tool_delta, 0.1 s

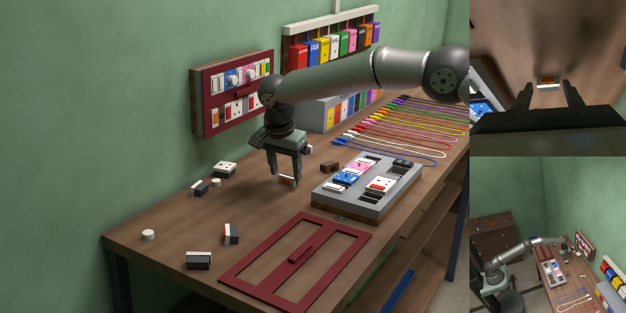R 120 508 1101, 16 96 22, -80 0 59, 56. Base. Camera 546, 0 39 92, 100 1 0

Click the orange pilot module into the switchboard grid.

R509501487500474500500 B500500500
